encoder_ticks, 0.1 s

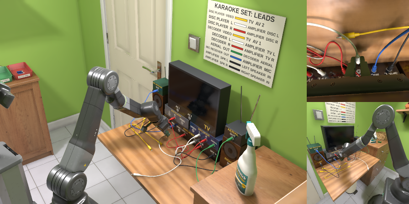R joints -8 44 87 -26 24 44, 692 -13 842, 47 -12 -87, 25 97 0, 11. Torso joints 365. Base. Camera -393 -850 1822, 66 57 -49, 65 -76 -1
1959,2549,3034,1751,2322,2546,11,365,0,0,2048

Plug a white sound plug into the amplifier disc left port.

1972,2579,2971,1788,2349,2496,0,365,0,0,2048
